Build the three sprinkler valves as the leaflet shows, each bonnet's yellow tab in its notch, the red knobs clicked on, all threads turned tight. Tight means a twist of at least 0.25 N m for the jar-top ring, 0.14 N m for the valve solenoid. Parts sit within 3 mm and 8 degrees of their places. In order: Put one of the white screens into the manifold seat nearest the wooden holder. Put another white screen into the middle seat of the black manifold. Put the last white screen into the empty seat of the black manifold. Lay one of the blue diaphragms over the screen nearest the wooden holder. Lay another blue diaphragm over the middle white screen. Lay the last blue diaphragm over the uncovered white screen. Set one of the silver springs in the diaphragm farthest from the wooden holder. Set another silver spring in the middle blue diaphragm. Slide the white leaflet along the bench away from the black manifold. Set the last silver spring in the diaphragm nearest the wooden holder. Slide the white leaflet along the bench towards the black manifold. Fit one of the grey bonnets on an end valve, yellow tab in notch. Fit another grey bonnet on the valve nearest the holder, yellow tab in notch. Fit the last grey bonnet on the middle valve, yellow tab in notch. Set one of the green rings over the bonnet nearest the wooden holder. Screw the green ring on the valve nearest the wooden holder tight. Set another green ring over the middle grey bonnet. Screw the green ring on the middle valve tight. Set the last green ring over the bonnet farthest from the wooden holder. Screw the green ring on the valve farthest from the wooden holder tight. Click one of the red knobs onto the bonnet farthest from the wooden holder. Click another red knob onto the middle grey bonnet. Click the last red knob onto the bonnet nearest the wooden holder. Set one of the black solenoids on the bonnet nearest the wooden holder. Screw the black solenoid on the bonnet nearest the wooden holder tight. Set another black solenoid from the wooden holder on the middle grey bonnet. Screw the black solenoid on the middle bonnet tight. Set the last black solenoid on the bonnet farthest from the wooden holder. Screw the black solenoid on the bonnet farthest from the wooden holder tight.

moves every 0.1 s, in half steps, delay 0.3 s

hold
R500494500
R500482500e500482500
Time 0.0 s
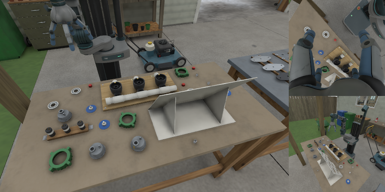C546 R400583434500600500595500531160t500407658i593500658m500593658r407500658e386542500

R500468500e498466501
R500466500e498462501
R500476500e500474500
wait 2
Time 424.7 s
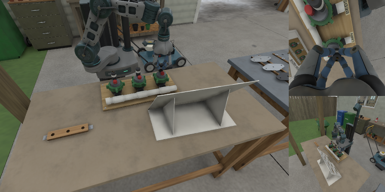C546 R518622429500600500581500558021t500480657i520500657m500521657r480500657e448545438

R501498502501614497500
R502498499502616499500e498510501
R502498499500614500500
R503496501500604500500
R503498501500590500500
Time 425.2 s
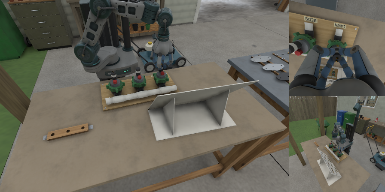C546 R518622430500600500590500456021t500480657i520500657m500521657r480500657e447545438

R502496499499568498500
R500496500499548498500
R502496499502534499500
R502496499502526499500
R502496499500524500500
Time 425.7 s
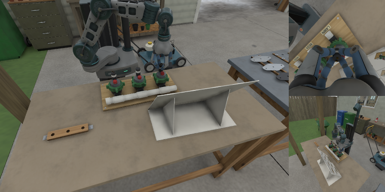C546 R518622430500600499530500405021t500480657i520500657m500521657r480500657e448547438

R500496500499524498500
R502496499499524498500
R502496499500524500500
R502496499500524500500
R502496499500524500500e499506503
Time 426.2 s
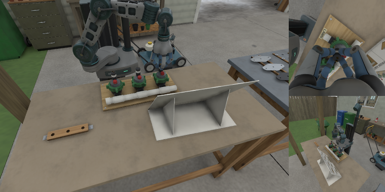C546 R518622430500600500505500400021t500480657i520500657m500521657r480500657e447547438

R500496500500522500500
R500496500500522500500
R502496499500524500500
R502496499500524500500
R500496500499524498500
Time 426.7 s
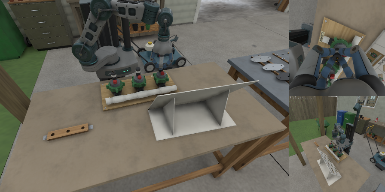C546 R518622430500600500483500401021t500480657i520500657m500521657r480500657e448548439

R500496500499524498500
R500496500500518500500
R502496499500512500500
R502496499500510500500
R500496500500510500500
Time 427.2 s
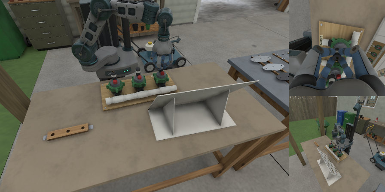C546 R518622430500600500462500407021t500480657i520500657m500521657r480500657e447547439

R500496500500508500500t500510496i482499491m500483491r518499491
R500500500500498500500
hold
hold
hold
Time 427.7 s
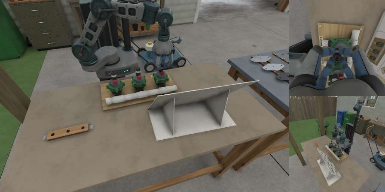C546 R518622430500600500456500410021t500480657i520500657m500521657r480500657e447548439

hold
Rt500506497i488499494m500489494r512500494
R500498500t500502499i497500499m500497499r503500499
R500496500t500498500i502500500m500502500r498500500
R500494500t500496500i503500500m500503500r496500500
R500486500t500493500i506500500m500506500r494500500
R500476500t500481500i518500500m500519500r481500500
R500456500t500472500i529500500m500529500r471500500
R500436500t500465500i536500500m500536500r464500500
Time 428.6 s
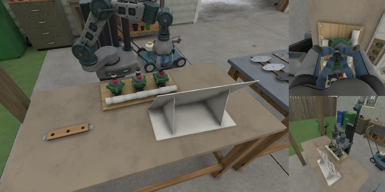C546 R518622430500600500458500409026t500478657i522500657m500523657r477500657e447547439

R500420500m500526500
R500414500e505496497
R500420500e509500496
R500432500e511498495
R500452500e511496495
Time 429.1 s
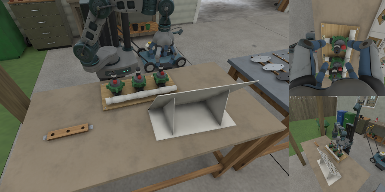C546 R518608430500600500457500409101t500439658i558500658m500559658r441500658e447545438

R500470500e508500497
R500486500
hold
hold
hold
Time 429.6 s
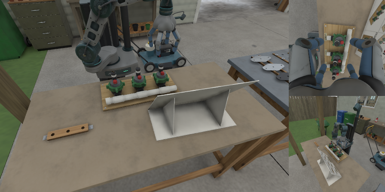C546 R518592430500600500458500409110t500436657i564500658m500564658r436500657e449544437

hold
hold
hold
hold
hold
